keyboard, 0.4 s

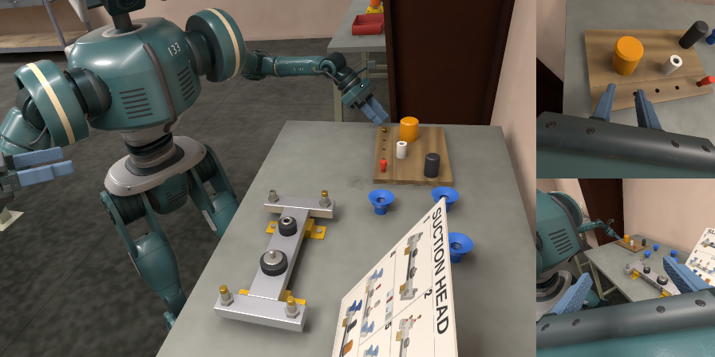R -384 313 567, 81 18 55, 58 -20 -79, 110. L 255 579 1082, 59 69 -42, -57 -2 -82, 31. Base. Camera 1500, -7 57 82, 99 13 0

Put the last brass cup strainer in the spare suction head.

L> d6 f4 w11 q1
